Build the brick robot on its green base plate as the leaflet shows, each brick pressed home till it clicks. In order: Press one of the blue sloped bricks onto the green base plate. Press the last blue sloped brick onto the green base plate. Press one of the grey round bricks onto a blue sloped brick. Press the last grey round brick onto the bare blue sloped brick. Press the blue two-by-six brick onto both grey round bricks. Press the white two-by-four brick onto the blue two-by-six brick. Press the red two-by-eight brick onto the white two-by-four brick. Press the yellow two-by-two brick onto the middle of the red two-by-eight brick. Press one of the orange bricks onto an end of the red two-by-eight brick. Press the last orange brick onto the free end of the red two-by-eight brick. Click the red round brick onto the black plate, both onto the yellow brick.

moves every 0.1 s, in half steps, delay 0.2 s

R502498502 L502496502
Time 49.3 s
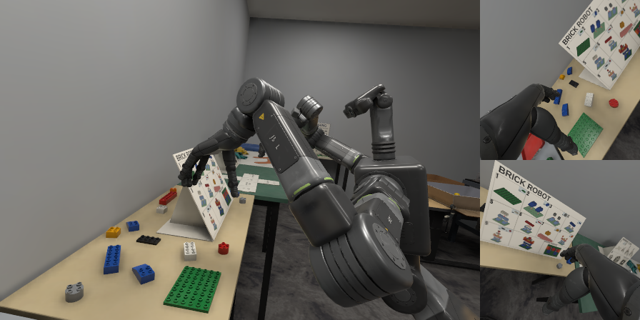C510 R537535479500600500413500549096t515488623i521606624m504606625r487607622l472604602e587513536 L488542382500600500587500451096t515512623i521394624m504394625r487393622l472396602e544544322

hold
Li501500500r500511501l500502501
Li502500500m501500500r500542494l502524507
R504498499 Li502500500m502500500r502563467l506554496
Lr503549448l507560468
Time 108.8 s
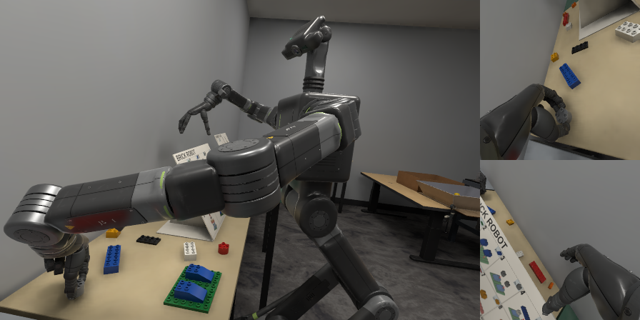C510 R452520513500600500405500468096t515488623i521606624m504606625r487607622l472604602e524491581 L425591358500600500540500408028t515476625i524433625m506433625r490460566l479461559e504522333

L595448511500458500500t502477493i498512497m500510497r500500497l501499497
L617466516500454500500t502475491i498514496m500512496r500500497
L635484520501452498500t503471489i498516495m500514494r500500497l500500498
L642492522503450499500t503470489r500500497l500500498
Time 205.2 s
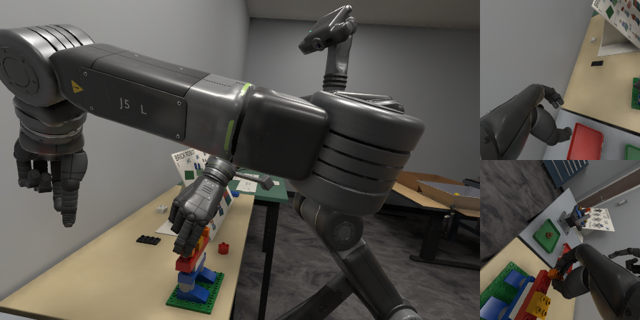C510 R480566358465593506485500401010t515532624i523557625m506558625r490542556l478541551e480517456 L438542335500600500562500422049t515485624i523421625m506422625r490460566l479461560e526507306

R503506503
R503506503
R501506503
R501504503
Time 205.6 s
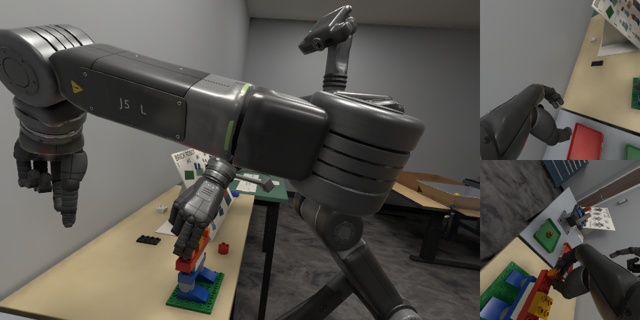C510 R480567358465593506484500401010t515532624i523557625m506558625r490542556l478541551e480518456 L438542335500600500562500422049t515485624i523421625m506422625r490460566l479461560e526507306

R499504502
R499504502
R501506503
R501508503e505520498
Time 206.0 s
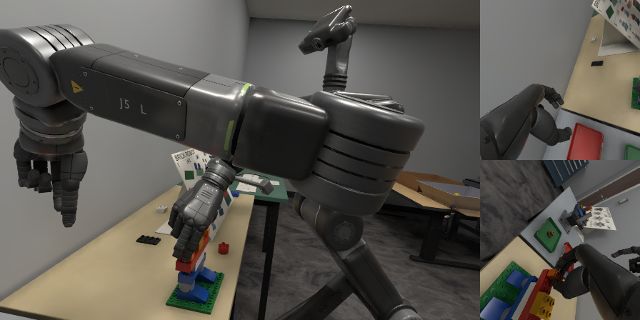C510 R480569358465593506484500401010t515532624i523557625m506558625r490542556l478541551e481519456 L438542335500600500562500422049t515485624i523421625m506422625r490460566l479461560e526507306

R501514503e509530499
R501520503e511532500
R503522503t502522492m499491497r499501500
hold
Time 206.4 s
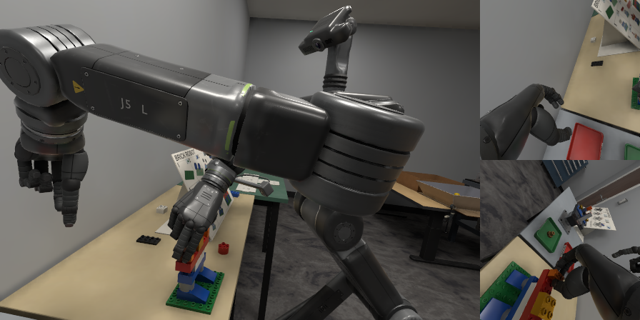C510 R480569358464593505484500401010t514532624i523557625m506557624r490542556l478541551e481522456 L439542335500600500562500422049t515485624i523421625m506422625r490460566l479461560e526507306

Rt503522492m500490496
R499514504
hold
R499512504t502511497i500495498m499495498
R499510504t499500500i500500501m499500500
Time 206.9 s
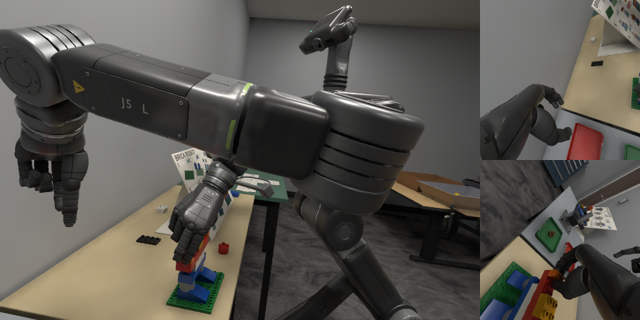C510 R480570358464593506484500401011t514532624i523557625m507557625r489543556l478541551e482523456 L439542335500600500562500422049t515485624i523421625m506422625r490460566l479461560e526507306

R499506504t500499500i500501500m499501500
R500502504t500498500i499502500m500502500
R498498506t501498500i500502499m500502500
R499494504t501497500i500503500m500503500
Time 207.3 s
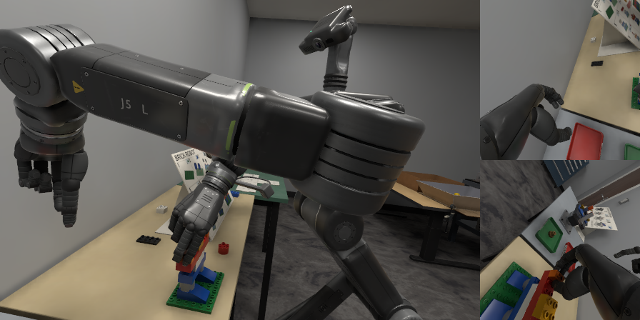C510 R480570358465593506484501401014t513530624i523559625m506559625r489543556l478541551e482523456 L439542335500600500562500422049t515485624i523421625m506422625r490460566l479461560e526507306

R499488504t501491500i500510500m500510500r500498503l501499503
R503478503t501486500i500515500m500515500r500499503
R503466510t501487501i501515500m500515500r500498506l501498506
R501454520500502500500t501493501i501510500
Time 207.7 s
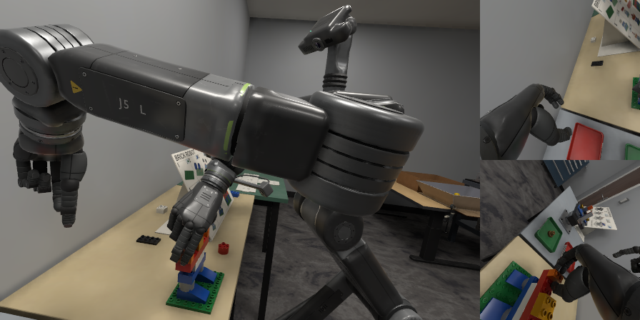C510 R479569358465593506484501401027t514524624i523566625m506566625r490542558l478541552e482523456 L438542335500600500562500422049t515485624i523421625m506422625r490460566l479461560e526507306

R493444545500508500500r500500504l500500503
R490434575499514497500r500500502l500500502e470454555
R484428606500518496500r500500502e464436580 L507500514500504500500
R484426623502522494500l500500502e470440593 L518502531500506500500
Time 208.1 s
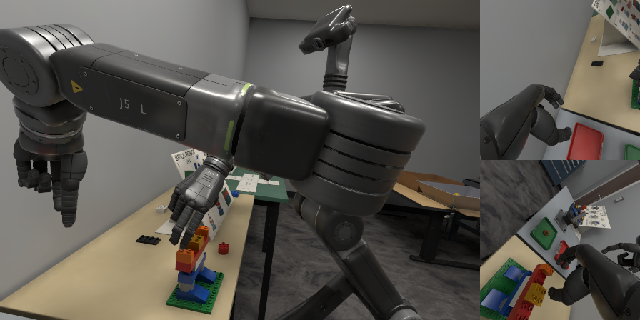C510 R479560364465593507481500402049t515514625i524578625m506578625r490541563l478539557e480520459 L439542335500600500562500422049t515485624i523421625m506422625r490460566l479461560e526507306

R485428632500524494500r500500502l501500501e480456600 L536508557500512500500
R486434634500524494500r500499501e489472605 L556518587498518499500
R487440637498524493500e498488613 L573524610500524500500
R485444640499526491500 L579524621500526500500
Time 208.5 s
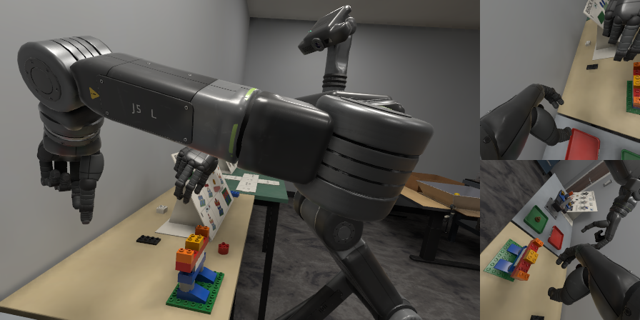C510 R475546388470595511466500406049t515514625i524579625m506578625r490541566l479539559e473509478 L443544343500600500557500418049t515485624i523421625m506422625r490460566l479461560e528507305

R485452642497526490500 L579524626500526500500
R487458643495524490500 L579522628501526498500
R488462646495524490500 L579522628501526498500e480510513
R487464648495524490500 L579522626501526498500
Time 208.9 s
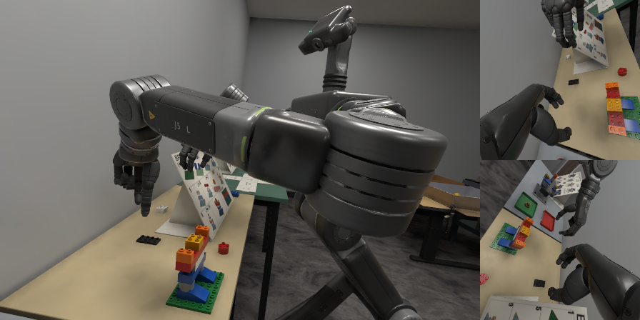C510 R472535416477596513451500413049t515514625i524579625m506578625r490540566l479539559e475506502 L458549367500600499542500409049t515485624i523421625m506422625r490460566l479461560e531510304

R487468648494522489500 L580530620500528500500
R487470648492522488500 L581544616502528501500
R487470648492522488500 L579562604502530501500
R488468646491522490500 L579582589501532498500
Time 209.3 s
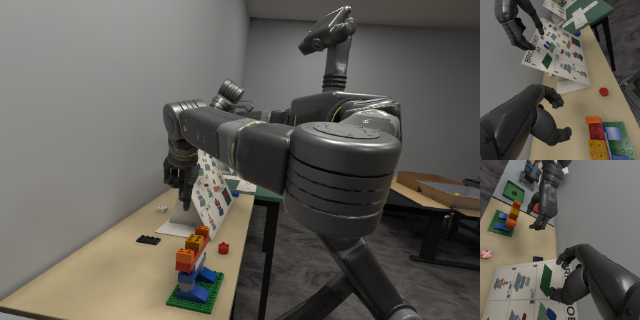C510 R470529446486598511438500422049t515514625i524579625m506578625r490540566l479539559e486505531 L474555392500600499524499403049t515485624i523421625m506422625r490460566l479461560e526514307

R487468643490522492500e631476599 L572594569501532498500e480550533
R487466641492522493500 L564602549502530501500
R488466633492522493500 L554596532502526501500
R489470620492520493500 L541580521502520501500
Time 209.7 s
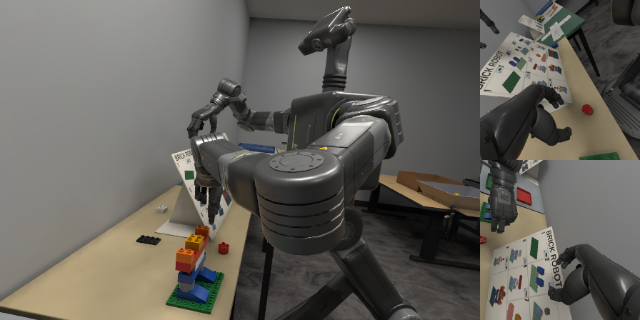C510 R467523475494600506426500432049t515514625i524579625m506578625r490540566l479539559e511502555 L489572409500600499502499400049t515485624i523421625m506422625r490460566l479461560e520523315

R491476600493516495500 L528556511500514500500
R493482577495512496500 L517534507500508500500
R495486552497508497500 L508518501500504500500
R496490533499506497500 L503506499
